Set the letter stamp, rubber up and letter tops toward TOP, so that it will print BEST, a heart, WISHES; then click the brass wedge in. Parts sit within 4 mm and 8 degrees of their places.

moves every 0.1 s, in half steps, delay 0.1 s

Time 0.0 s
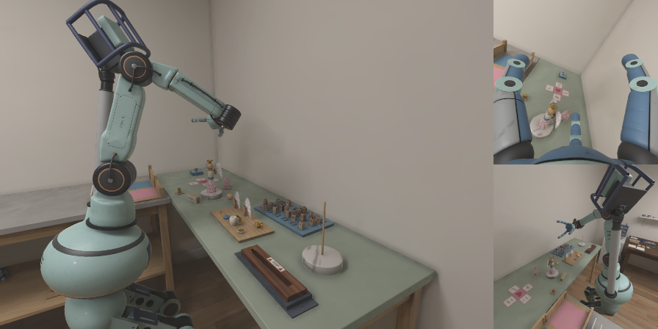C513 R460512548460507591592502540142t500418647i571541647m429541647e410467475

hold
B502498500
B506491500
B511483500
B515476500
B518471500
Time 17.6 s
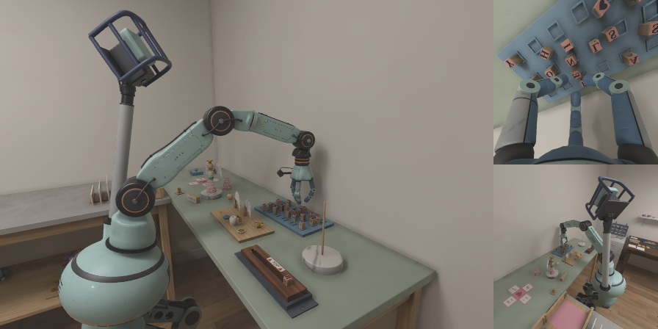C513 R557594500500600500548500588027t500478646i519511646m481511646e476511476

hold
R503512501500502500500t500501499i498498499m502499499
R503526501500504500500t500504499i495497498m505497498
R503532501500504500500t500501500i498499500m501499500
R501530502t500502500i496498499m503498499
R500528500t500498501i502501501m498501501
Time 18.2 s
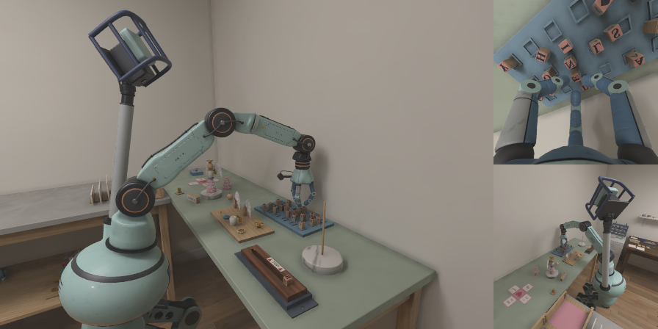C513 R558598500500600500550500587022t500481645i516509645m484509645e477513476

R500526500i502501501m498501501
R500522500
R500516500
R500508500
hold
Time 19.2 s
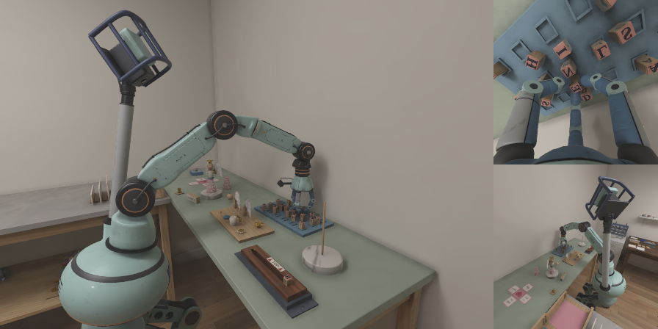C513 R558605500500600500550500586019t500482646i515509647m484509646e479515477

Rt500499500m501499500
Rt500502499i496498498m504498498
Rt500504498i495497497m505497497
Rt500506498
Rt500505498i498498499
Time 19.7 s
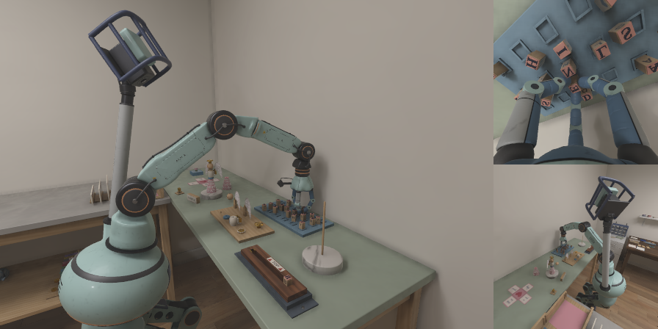C513 R558605500500600500550500586015t500483646i511507646m486508646e479515477

Rm503497499
Rt500503499i499499500m502497499
R500498500m502496499
R500488500
R500474500501500497500
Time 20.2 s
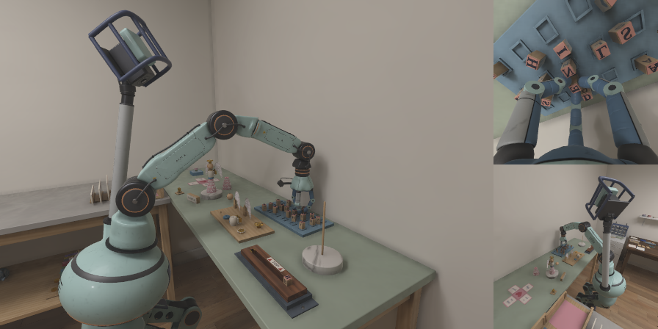C513 R558605500500600500550500586015t500483647i512507646m486508646e479515477

R498454496502500490500
R494440487505502482500
R478444451509506469500
R461458412512514456500
R451478390515524453500
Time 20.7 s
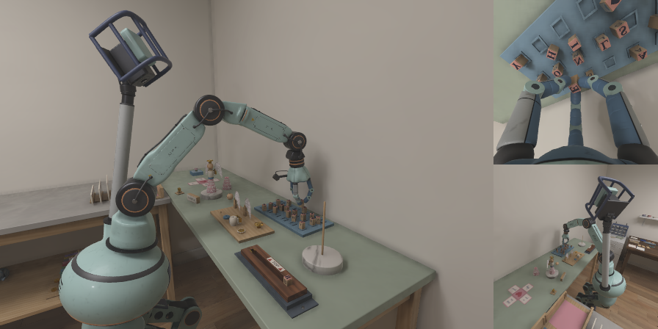C513 R556594495514599504551489585015t500483647i512507646m486508646e468502472

R449494387516532455500t500505498i498498499m503495498
R453502385515542466500m504495498
R453502385515548480500
R455502386514550491500
R457502385513550500500
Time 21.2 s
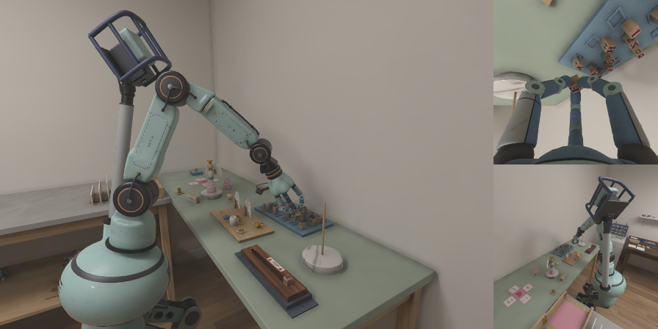C513 R545590465549587506567458562015t500483647i511507646m486508646e444485462

R456502383512550503500
R456502383512550503500
R457500385512552501500
R458502387512550503500
R458502387513550505500
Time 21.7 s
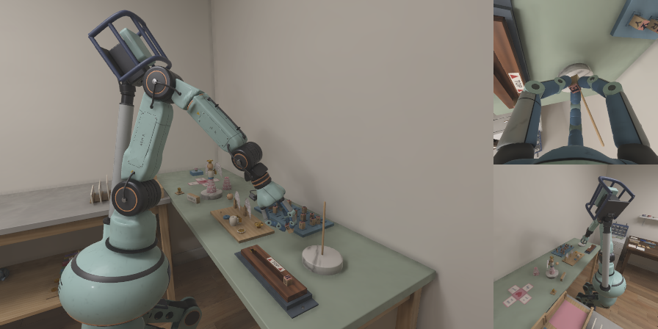C513 R532590430549587492586452515014t500483647i511507646m486508646e437482458

R459504384517550507500
R461510388526548512500
R465518397534546515500
R475526421535540516500
R483534446534532515500
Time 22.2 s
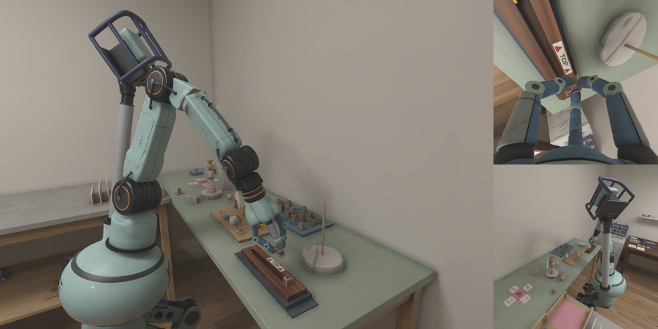C513 R521593401537593495586463465014t500483647i511507646m486508646e442483451

R491532473525522510500i499499499m504495497
R497522490514512506500
R499510498506506504500
R500502500503502501500
hold
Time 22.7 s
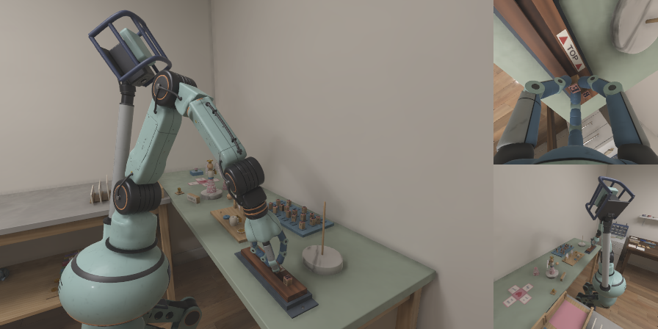C513 R519599396531595506582477448015t500483647i512507646m486508646e450487441

hold
R504506500498500505500
R509510500497498508500
R506512499499498507500
R502512499
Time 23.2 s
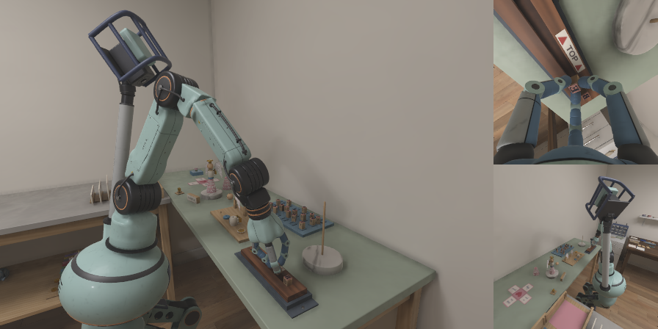C513 R520600396527596505583479449015t500483647i512507646m486508646e451488441

R497508499497500504500
R497504499494500510500
R503502501490500520500
R509504505485500529500
R512506505485500528500
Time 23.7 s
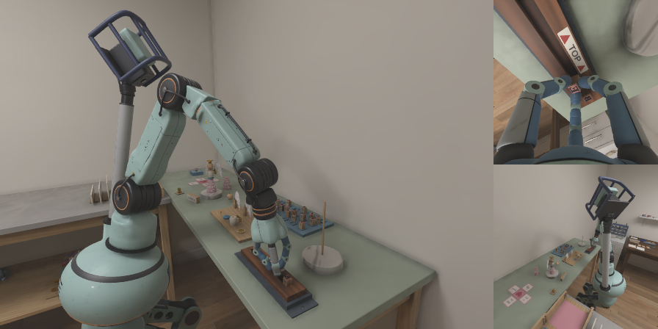C513 R520602396516599500585486450015t500484647i512507646m486508646e454490440

R509508505486500522500
R506510504490500516500
R505510502494500510500
hold
hold
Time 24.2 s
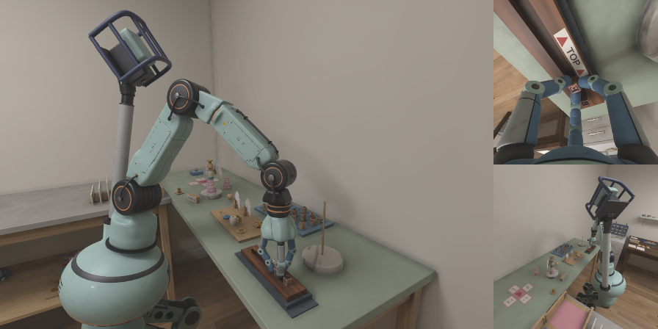C513 R522604397500600490587496450015t500484646i512507646m486508646e460494441

R500500500500500500500
hold
Rt500504498i499499500m503496498
Rt500501500i500499500m501499500
Rt500499500i501501500m499501500
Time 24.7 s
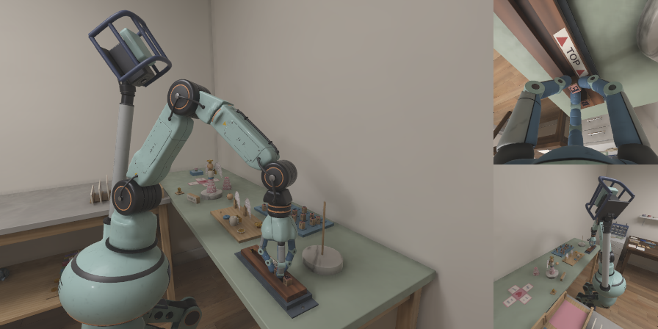C513 R522604397499600490587496450015t500484646i512507646m486508646e461494441

Rt500497500i503502500m497501500
Rt500497500
hold
R500498500m499500500
R500490500m501500500
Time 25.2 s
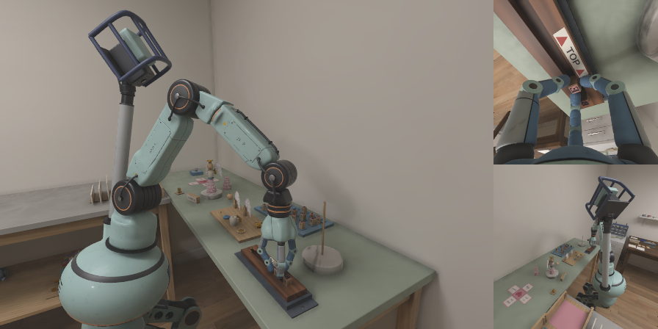C513 R522604397500600490587496450021t500481647i514508646m483509646e460494441

R501476502t500498500i503502500m499501500
R502456508499500494500i504502500
R508444521497498484500m498502500
R524448553494494470500
R538462586493488459500
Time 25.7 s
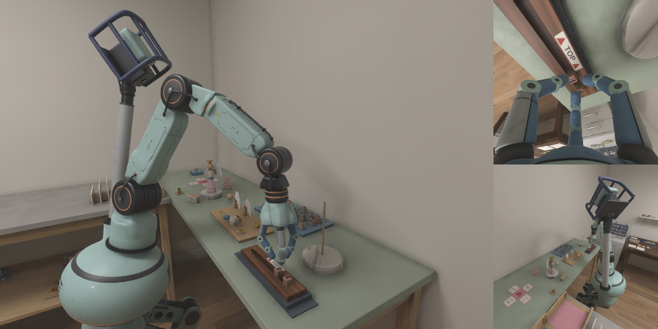C513 R523594400508599489587487452026t500479647i518510646m482510646e455490445

R546480602493478454500
R548494608494470456500
R551500609494462465500
R552500606494460474500
R555502609493458486500
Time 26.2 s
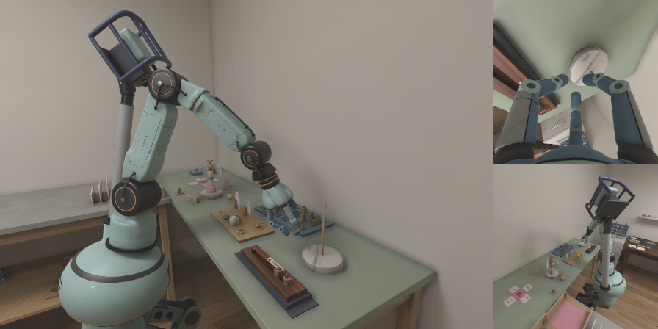C513 R536590425543590489585455472027t500479647i519510646m481511646e442483456

R556500611493458495500
R556500611492458497500
R555502609491458500500
R556502611489458505500
R558500610489458514500
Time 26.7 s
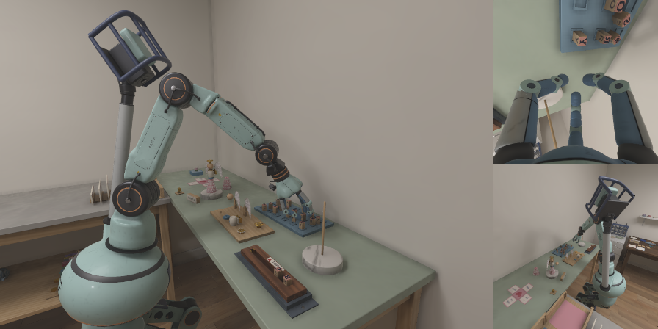C513 R552590458551586501585450513027t500479647i519510646m481511646e448486460

R558502605489458528500
R555506598486458540500
R548512579486464549500
R538516559487470551500
R521516534491478540500
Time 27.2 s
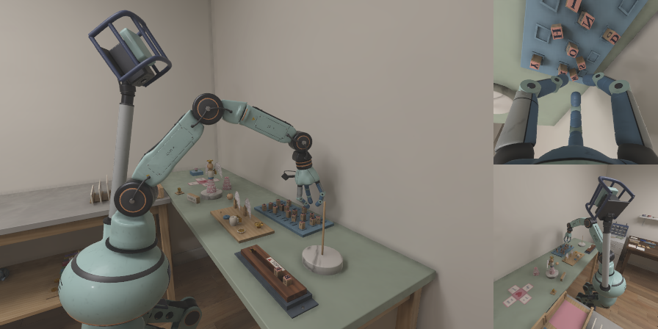C513 R565592483518598503586483548027t500479647i519510646m481511646e469501467

R511514517493486528500
R504506505497494512500
hold
R499500498
hold
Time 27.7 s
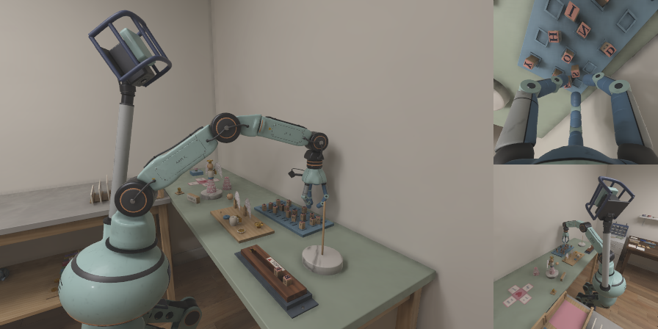C513 R566594487500600500582500557027t500479647i519510646m481511646e482517471

R500502500500496500500t500501500
R500512500501466502500t500504498i496498498m504497498
R498524501501436502500t500501500i500501500m499500500
R498530501500440500500t500503499i497498499m503498499
R500530500500458500500t500503499i497498499m503498499
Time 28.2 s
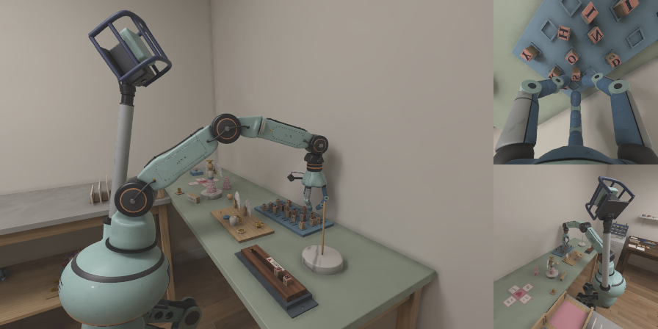C513 R566597487500600500567500575023t500481646i517510645m483510645e483517471

R500528500500478500500t500499501i501500501m499500501
R500526500t500497501
R500522500
R500516500t500504501i497499501m503499501
R500508500t500505500
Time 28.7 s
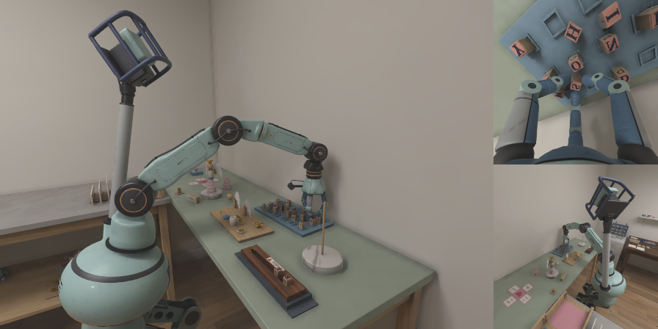C513 R566605487500600500550500586025t500479647i518510646m482510646e484519471

Rt500505500i496498500m504498500
Rt500502499i499499499m501499499
R500500500t500504498i495497497m505497497
Rt500505498i494497497m506497497
hold
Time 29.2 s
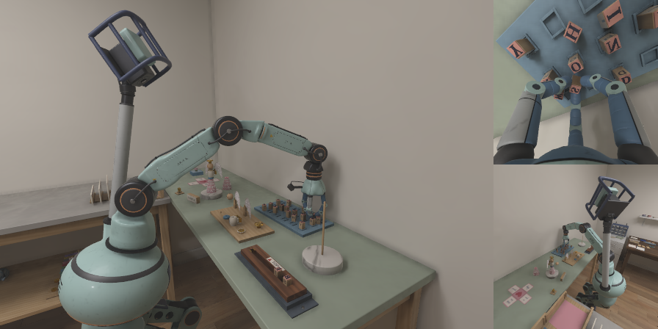C513 R566605487500600500551500586016t500485646i514508646m486508646e484519471

hold
R500488500i495497498
R500474500501500497500
R498454496502500490500
R493440490505500482500
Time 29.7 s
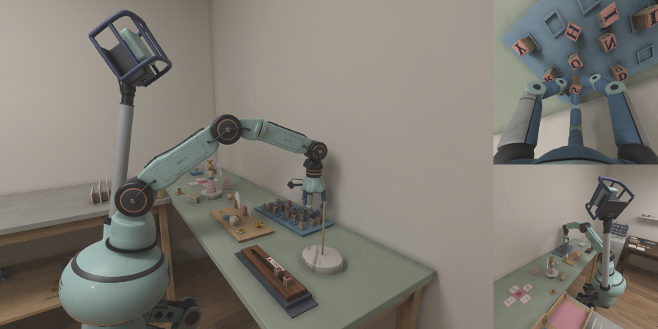C513 R566603487501600500551500586016t500485646i514508646m486508646e483518471

R473444462507502468500
R453458432508506456500
R438474410508512452500
R432492402507518454500
R432502397505522464500
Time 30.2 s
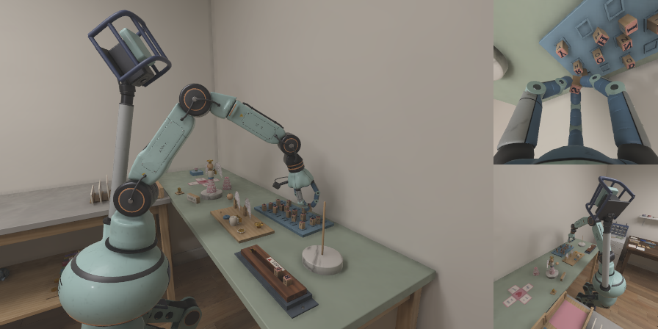C513 R559590474532595505551478583016t500485646i514508646m486508646e460494464

R434502396504526476500
R436502396504528489500
R437502397502528499500
R437502397502528504500
R439502398501530506500
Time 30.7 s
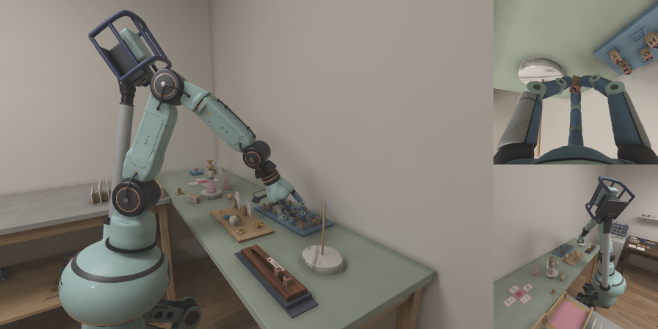C513 R540590443551586497565464567016t500485646i514508646m486508646e442483459

R438502397500530513500
R440502400496530524500
R446508404493532541500
R453514407491536560500
R467526427488536566500
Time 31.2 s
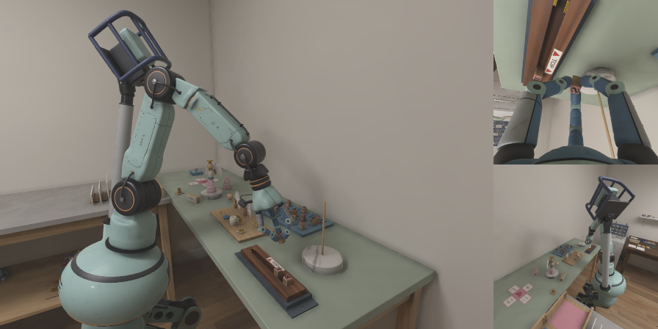C513 R523591416528595484587482546016t500485646i514508646m486508646e439482456

R481538452485532565500
R493536477487522551500
R500526491491514536500
R501512497494508521500
R502504499
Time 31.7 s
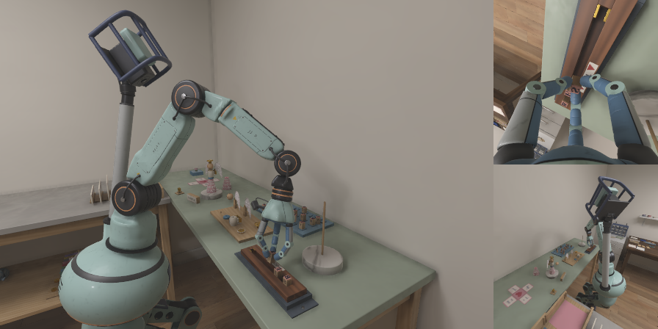C513 R518599407481595475593525526016t500485646i514508646m486508646e461493449

Rm505499498
hold
hold
R496506500499498498500
R489512501500498496500
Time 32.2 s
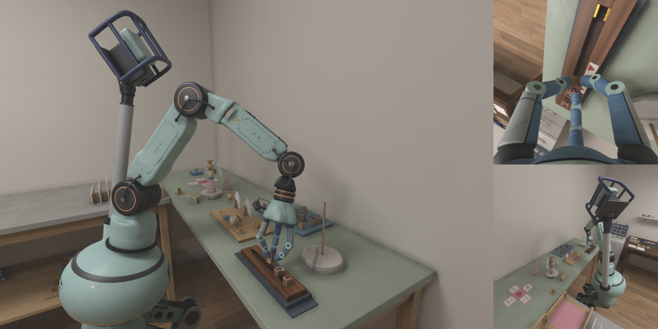C513 R518599407478594475593529525016t500486646i514508646m486509646e463495449

R491512500
R498512501
R503508501503500496500
R503504501505500491500m504497498
R497502499509500482500
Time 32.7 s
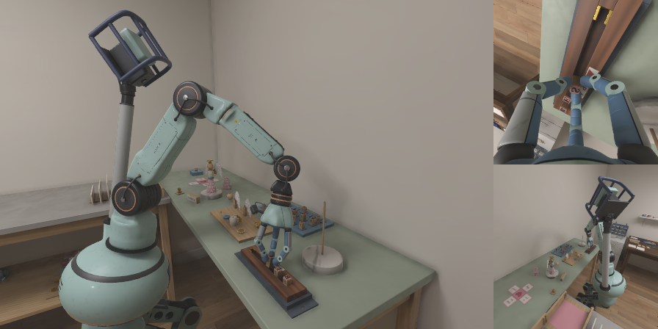C513 R517602407481595475593526526016t500486646i514508646m486509646e462494449

R494502496514500473500
R491504495516498470500
R489508496515500475500
R492510497509500482500
R494508496505500488500
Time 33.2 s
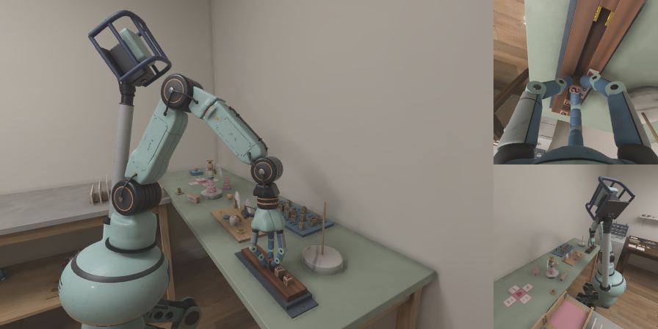C513 R516603407501599486596503528016t500486646i514509646m486508646e454489448

R496506497
hold
R500504500500500500500
Rm505499499
R500500500
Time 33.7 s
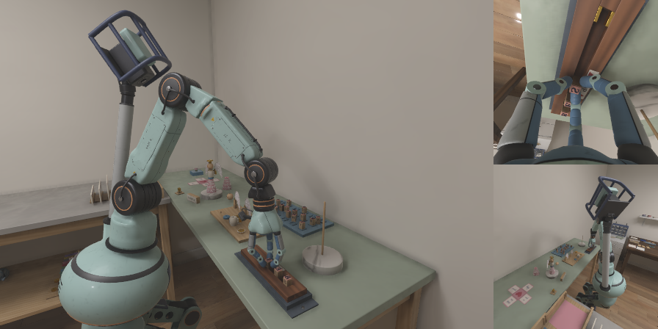C513 R516604406507599488596496528015t500486646i514508646m486508646e452488448

hold
hold
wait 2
Rt500502499i498499499m502499499
Rt500499500i501500500m499500500
Rt500497500i502501500m498501500
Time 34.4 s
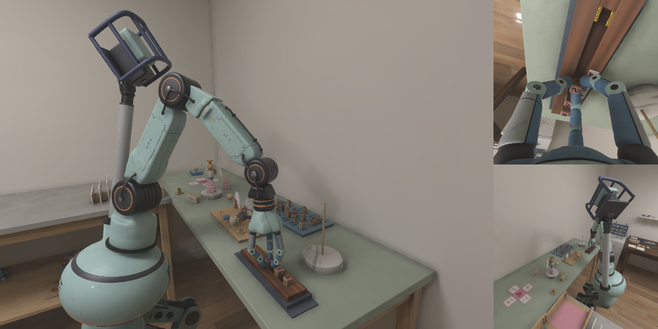C513 R516604406507599488596496528016t500485646i514509646m485509647e452488448

Rt500496500i503502500m497502500
hold
hold
Ri503501501
Ri503501501
R500494500i503502501
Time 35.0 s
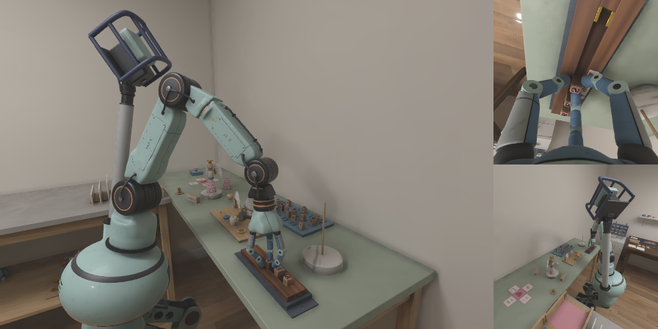C513 R516604406507599488596497528023t500481646i516510646m482510647e452488448

R500486500t500499500i504502501
R500468504500500496500t500498500i502501500m499501500
R502448513500500491500t500498500
R509442542497496481500t500498500
R519454580497492470500
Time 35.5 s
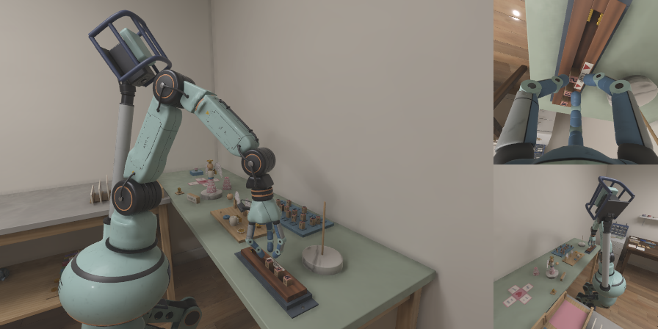C513 R516595408512599488596492528027t500479646i519511646m481511647e447486450

R522472605499486462500
R521488616503480461500
R520498619504474467500
R521500621504470476500
R519500622504468485500
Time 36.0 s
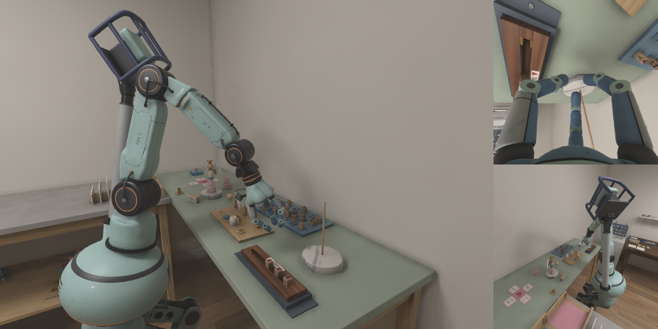C513 R523590438543590493582464543028t500478646i519511646m481511647e431480460

R518500623501468493500
R515500622501468497500
R514500624502468499500
R511500624502468499500
R510502624500468500500
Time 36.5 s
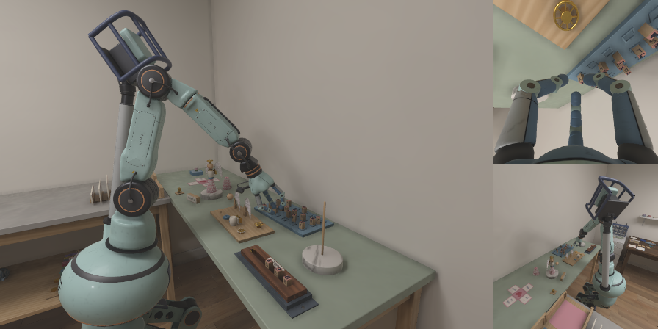C513 R527590467548587505566459563028t500478646i519511646m481511647e429480462

R508502625497468504500
R503500625496468511500
R503502625492468524500
R504504618484470537500
R503508603479472544500
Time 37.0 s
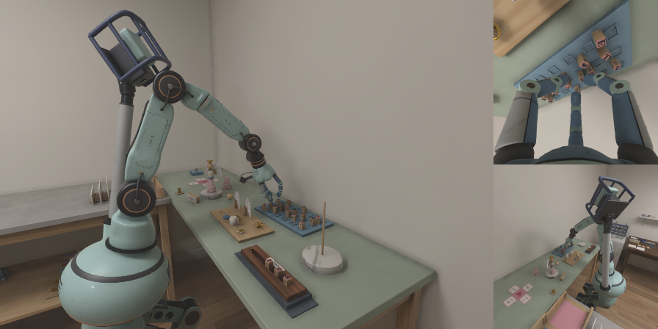C513 R528590504534593514548470583028t500478646i519511646m481511647e438483466

R503514579476474543500
R501516553482480536500
R502516526488488526500
R501512511494494514500
R501506502498498505500
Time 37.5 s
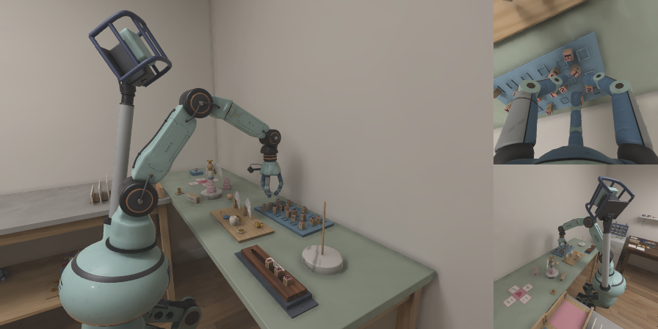C513 R527594519501600501537499593028t500478646i519511646m481511647e457495480

hold
R500500500
Rt500501500m501499499
R499508498500502500500t500502499i498498499m504497498
R498520496500506500500t500504498i495497498m506496497
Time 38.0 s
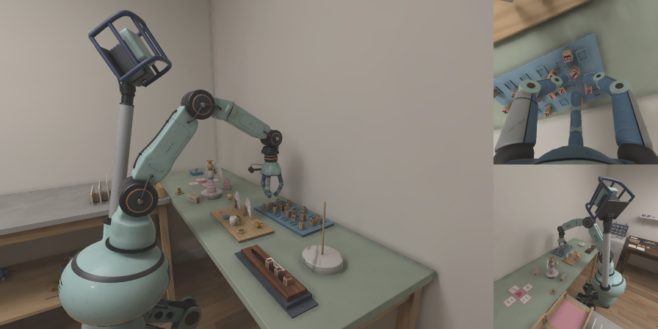C513 R527594520500600500536500593028t500479646i519511646m481511647e458497480

R498528496500508500500t500501499i498499499m502498499
R498530496500506500500t500503499i497498499m503498499
R499528498499504498500
R499526498
R500524500t500497502i503502502m496503502
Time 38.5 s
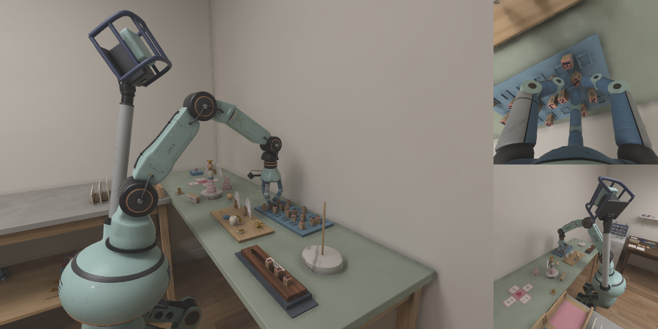C513 R527602519500600500541500591017t500483645i515509645m487507644e460498481

R500520500i503502502
R500514500m495504503
Rm497501501
Rm499500500
Rt500505500i496498500m505497500
hold
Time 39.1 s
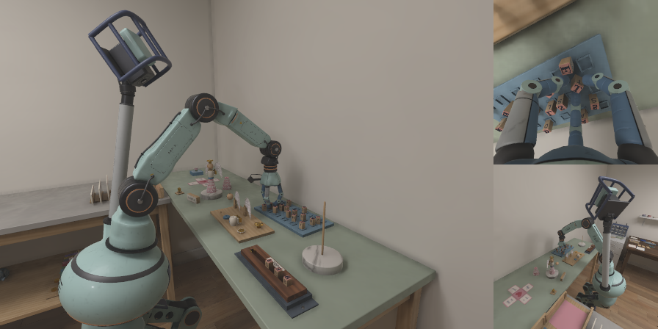C513 R527605519500600500541500591025t500480647i518510646m482511647e461499482

Rt500505500i496498500
Rt500504500i496498500m504498500
Rt500502499i496498498m505497497
Rt500503498i495497497m506497496
Rm506497496
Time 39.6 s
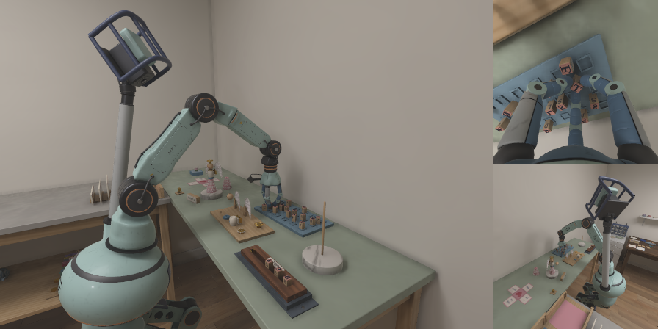C513 R527605519501600500541500591015t500486647i515508647m486508648e461499482

hold
Ri495499498m505498498
hold
hold
R500488500
